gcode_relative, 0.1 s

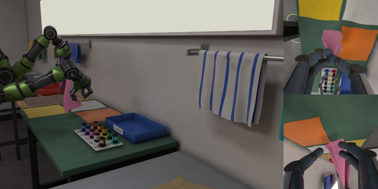R 515 -153 167, 10 64 -76, -99 16 0, 33, tips 0 -25 145, 12 25 146, -12 26 146. L 497 52 286, -1 0 -100, 100 0 -1, 0, tips 0 0 141, 12 -5 143, -12 0 146. Base. Camera 41 -1515 487, 53 82 -21, 84 -54 0

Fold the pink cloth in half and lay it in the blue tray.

T1 G91 G1 X-0.7 Y-1.4 Z-0.9 A-1.1 B0.1 C0.2 S39.7
T2 G91 G1 X-5.7 Y-6.0 Z-1.3
